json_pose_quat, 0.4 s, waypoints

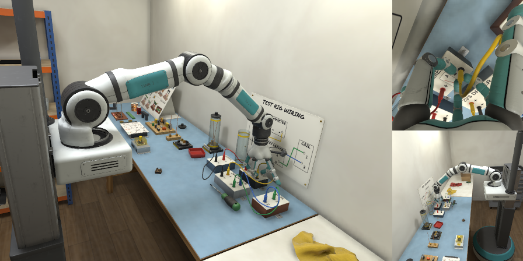R 760 -25 60, 6 -6 -100, -96 29 -7, 22, tips 0 -17 132, 111 -36 131, 11 16 134, -11 17 133, -112 -36 130. Base. Camera -39 -802 665, 47 80 -36, 87 -48 7
{"arm": {"position": [0.760, -0.025, 0.060], "rotation": [0.003, -0.596, 0.802, -0.043], "gripper": 0.022, "thumb": [0.000, -0.017, 0.132], "index": [0.111, -0.036, 0.131], "middle": [0.011, 0.016, 0.134], "ring": [-0.011, 0.017, 0.133], "little": [-0.112, -0.036, 0.130]}, "base": [0.000, 0.000, 0.000]}

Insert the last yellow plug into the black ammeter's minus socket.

{"arm": {"position": [0.751, -0.027, 0.074], "gripper": 0.021, "thumb": [0.000, -0.017, 0.133], "index": [0.113, -0.037, 0.129], "middle": [0.008, 0.016, 0.133], "ring": [-0.011, 0.014, 0.133], "little": [-0.113, -0.037, 0.129]}}
